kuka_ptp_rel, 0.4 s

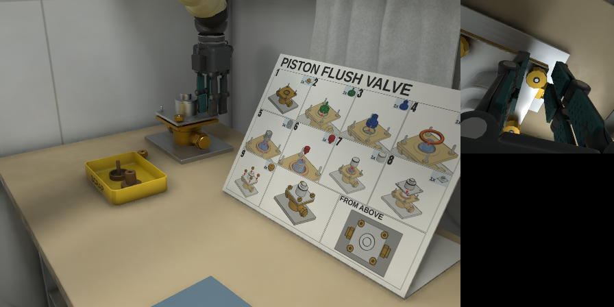R joints 106 -7 50 52 -49 -70 39, 904 187 109, -1 0 -100, 13 -99 0, 30. Torso joints 596. Camera 332 -757 437, 51 77 -38, 83 -55 0

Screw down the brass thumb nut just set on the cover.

PTP_REL {A1 -0.99, A2 0.76, A3 2.68, A4 0.07, A5 -3.08, A6 -1.16, A7 -15.51}
GRIP(12.2)
